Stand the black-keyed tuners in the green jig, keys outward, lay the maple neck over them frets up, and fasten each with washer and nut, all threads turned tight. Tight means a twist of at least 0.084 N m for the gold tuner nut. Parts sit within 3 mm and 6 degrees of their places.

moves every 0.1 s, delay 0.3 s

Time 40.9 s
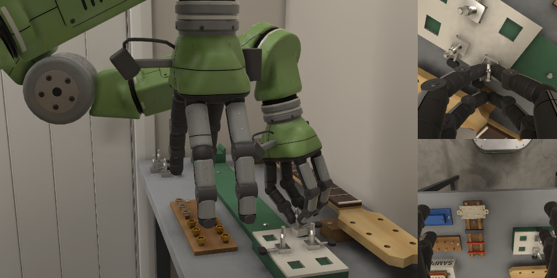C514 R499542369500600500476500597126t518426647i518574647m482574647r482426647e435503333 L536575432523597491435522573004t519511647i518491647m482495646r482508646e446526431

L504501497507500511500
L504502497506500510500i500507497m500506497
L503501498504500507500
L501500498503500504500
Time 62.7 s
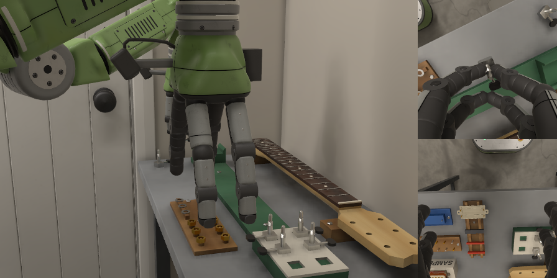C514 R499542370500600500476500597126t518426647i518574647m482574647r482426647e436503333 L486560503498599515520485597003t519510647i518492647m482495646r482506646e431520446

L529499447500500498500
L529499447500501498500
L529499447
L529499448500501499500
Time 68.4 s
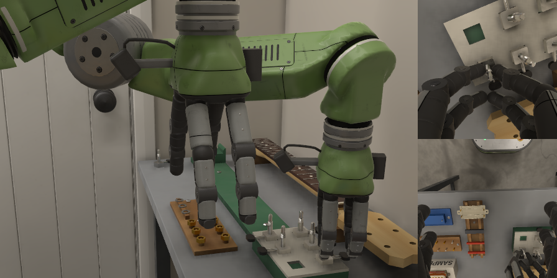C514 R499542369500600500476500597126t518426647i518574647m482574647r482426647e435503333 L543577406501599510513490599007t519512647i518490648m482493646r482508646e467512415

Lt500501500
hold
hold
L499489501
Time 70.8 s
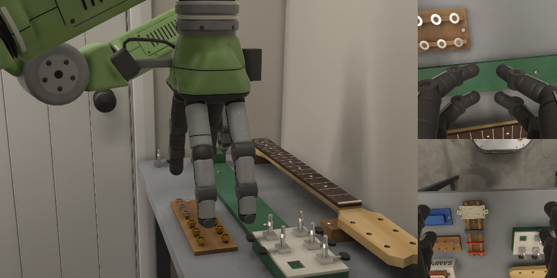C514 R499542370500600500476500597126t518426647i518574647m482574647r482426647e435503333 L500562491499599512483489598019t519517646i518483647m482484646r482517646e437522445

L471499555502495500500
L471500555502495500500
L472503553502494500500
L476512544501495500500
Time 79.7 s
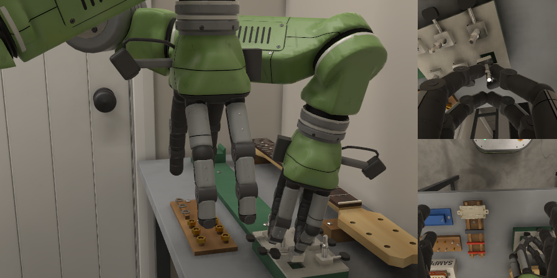C514 R499542369500600500476500597126t518426647i518574647m482574647r482426647e435503333 L526573404479597511490509401003t519509647i518490646m482494645r482506645e464500415

L499502501497500501500
L499501500
L500499499
L500499499
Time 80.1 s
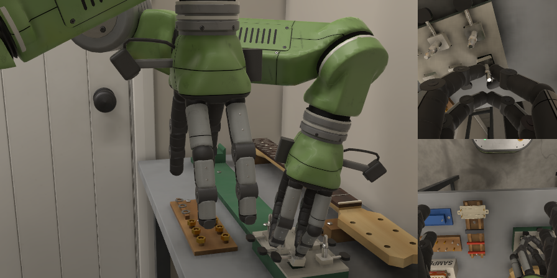C514 R499542369500600500476500597126t518426647i518574647m482574647r482426647e435503333 L526574404476597502492500400003t519509647i518490646m482494645r482506645e466500417

L500500499500500499500
L498502501497500495500
L496503503495500491500
L494503504494500490500t500493497i500511495m500506497r500494497
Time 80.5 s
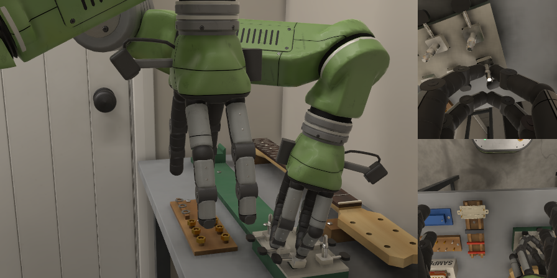C514 R499542369500600500476500597126t518426647i518574647m482574647r482426647e435503333 L526575404475597501491499400003t519509647i518490646m482494645r482506645e467500417

L493502503494500490500t500496498i500508497m500503499r500497499
L495502502495500493500
L497501501497500496500
hold
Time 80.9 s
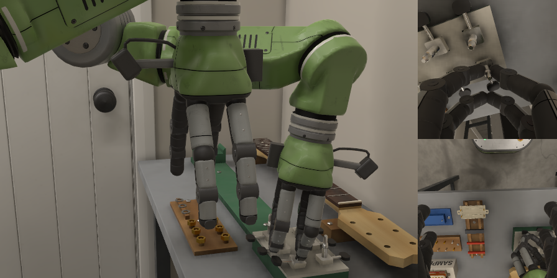C514 R499542369500600500476500597126t518426647i518574647m482574647r482426647e435503333 L526576404486599495491494401003t519509647i518490646m482494645r482506645e458506420

L499500500
hold
hold
Lt500496499i500506498m500503499r500497499
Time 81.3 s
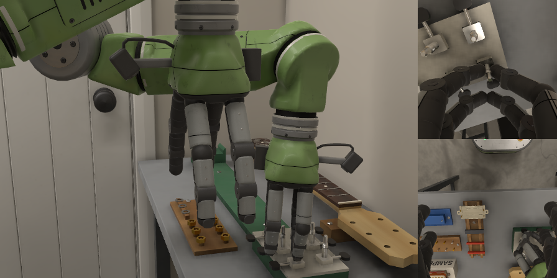C514 R499542369500600500476500597126t518426647i518574647m482574647r482426647e435503333 L525577405494599491490490401004t519510647i518490647m482493646r482506646e452510421

Lt500499500i500502500m500501500r500499500
Lt500501500i500499500m500499500r500501500
Lt500501500i500499500m500499500r500501500
Lt500502500i500498500m500498500r500502500
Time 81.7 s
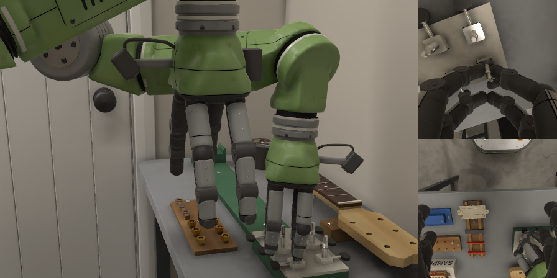C514 R499542369500600500476500597126t518426647i518574647m482574647r482426647e435503333 L525577405493599491491490401004t519510647i518490647m482493646r482506646e452510421

Lt500503500i500498500m500497500r500503500
Lt500506500i500494500m500493500r500507500
Li500495499m500493500r500507500
Lr500506500
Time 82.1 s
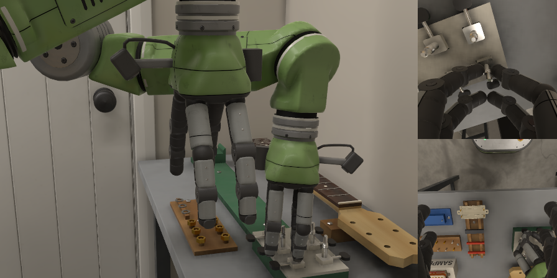C514 R499542369500600500476500597126t518426647i518574647m482574647r482426647e435503333 L525577405493599491491490401008t519512647i518488647m482492646r482508646e452510421

Lm500496501
hold
hold
L499491500
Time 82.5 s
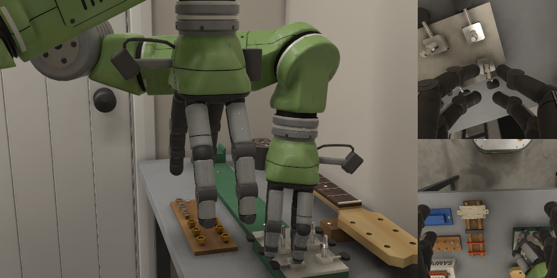C514 R499542369500600500476500597126t518426647i518574647m482574647r482426647e435503333 L525577405493599491491490401018t519517647i518483646m482485646r482515646e452510421

L499481500r500501501
L499471501
L499466501
L499472500
L499482500
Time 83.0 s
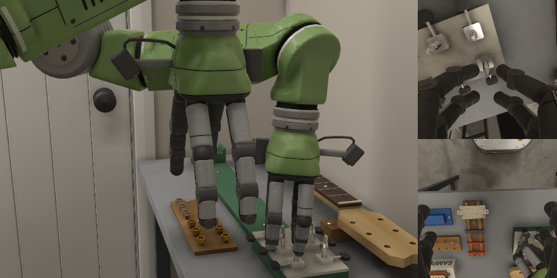C514 R499542369500600500476500597126t518426647i518574647m482574647r482426647e435503333 L525573405493599491491490401019t519517647i518483646m482483647r482516646e452508421

L499491500
hold
hold
hold
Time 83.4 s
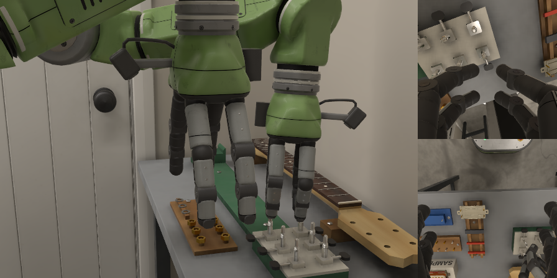C514 R499542369500600500476500597126t518426647i518574647m482574647r482426647e435503333 L525561405494599491490490401019t519517647i518483646m482483647r482517647e452504421

hold
B505506500
B514517499
B524528498
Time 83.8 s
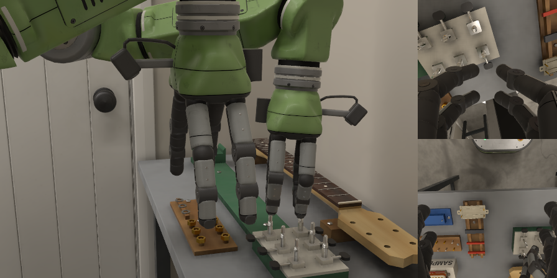C514 R499542369500600500476500597126t518426647i518574647m482574647r482426647e435503333 L525561405493599491491490401019t519517647i518483646m482483647r482517647e453504421

B531537497
B535542497
B536544497
B534541498
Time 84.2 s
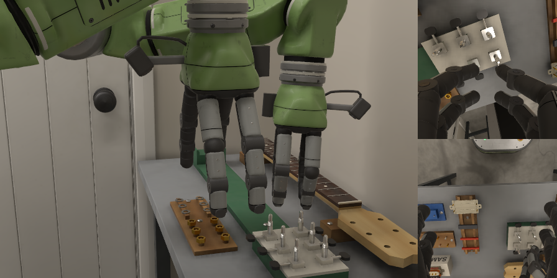C514 R503542377500600501476499597126t518426647i518574647m482574647r482426647e439503341 L529560413494599491490491401019t519517647i518483646m482483647r482517647e457504429

B529534498
B521524498
B512514499
hold
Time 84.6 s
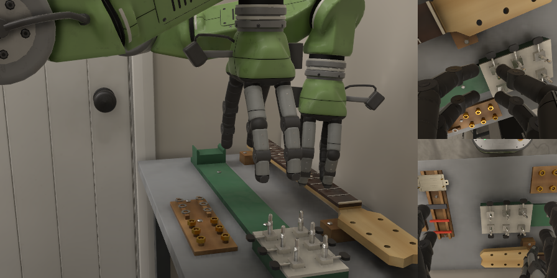C514 R515542402500600499477501597126t518426647i518574647m482574647r482426647e450503362 L541561437493599490489489401019t519517647i518483646m482483647r482517647e468504451

hold
hold
hold
hold
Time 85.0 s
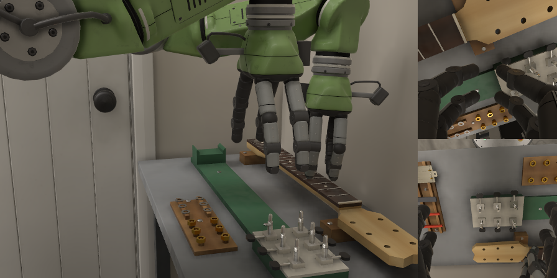C514 R518542406500600500477500597126t518426647i518574647m482574647r482426647e453503370 L544561441493599490489490401019t519517647i518483646m482483647r482517647e472504459

hold
hold
hold
hold
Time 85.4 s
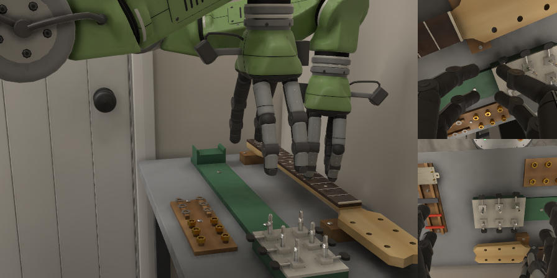C514 R518542405500600500477500597126t518426647i518574647m482574647r482426647e454503370 L544561441493599491489490401019t519517647i518483646m482483647r482517647e472504458

hold
Rt500505500i500495500m500495500r500505500 L498499504501491501500t500504500i500496501m500495500r500504500
R501500501500501500500t500510500i500490500m500490500r500510500 L498500510502479502500t500510500i500490501m500490500r500510500
R507503504500506500500t500512500i500489500m500489500r500511500 L498500517503465502500t500515500i500485501m500485500r500515500
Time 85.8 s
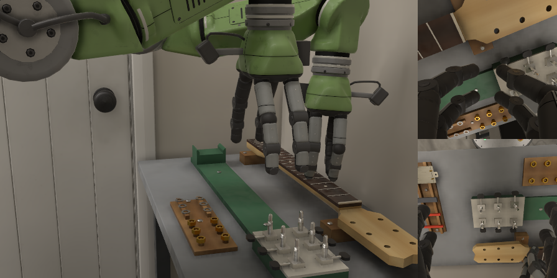C514 R518542406500600500477500597126t518426647i518574647m482574647r482426647e453503370 L544561441493599491489490401019t519517647i518483646m482483647r482517647e472504459

R515506508500514500500t500510500i500489500m500489500r500511500 L498500522504454503500t500517500i500482500m500482500r500518500
R526511513500524500500t500507500i500489500m500489500r500511500 L498500524504449504500t500515499i500484499m500484499r500516499
R536516517500533499500t500505500i500496500m500496500r500504500e534512518 L500499525504447504500m500489499e500503504
R541518519500538499500t500505500i500496500m500496500r500504500 L501499526504447504500m500494500
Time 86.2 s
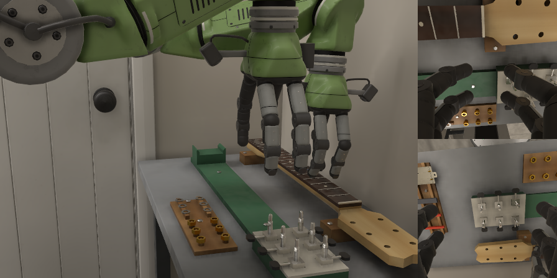C514 R520543407500600500484500599110t518437647i518563647m482563647r482437647e455504371 L543561446494599492529494404041t519529647i518472647m482472647r482528647e471505460

R542519521500541499500t500501500i500497500m500497500r500503500e539509520 L502499528504447503500i500498500m500498500r500502500e502501505
R542519521500541499500t500508501i500479500m500479500r500521500 L503500529504447503500
R540519522501541498500t500500499i500498500m500498500r500502500 L503500530504447503500
R540519522501541498500t500505500i500494500m500494500r500506500 L503499532504447503500
